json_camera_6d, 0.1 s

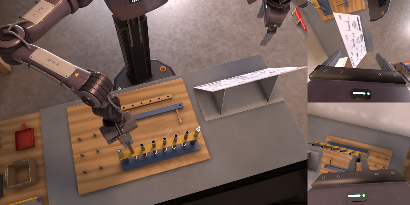R -93 141 905, 22 62 75, -84 51 -18, 13. L 381 -261 900, 3 38 92, 6 -92 38, 110. Base. Camera 1216, -3 -39 -92
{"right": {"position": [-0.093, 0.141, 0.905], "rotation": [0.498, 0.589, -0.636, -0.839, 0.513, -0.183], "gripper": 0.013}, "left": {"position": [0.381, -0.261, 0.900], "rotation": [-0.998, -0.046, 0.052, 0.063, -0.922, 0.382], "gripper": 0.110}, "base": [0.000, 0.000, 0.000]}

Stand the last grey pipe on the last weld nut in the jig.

{"right": {"position": [-0.092, 0.144, 0.911], "rotation": [0.499, 0.589, -0.636, -0.839, 0.513, -0.183], "gripper": 0.000}, "left": {"position": [0.381, -0.261, 0.900], "rotation": [-0.998, -0.046, 0.052, 0.063, -0.922, 0.382], "gripper": 0.110}, "base": [0.000, 0.000, 0.000]}
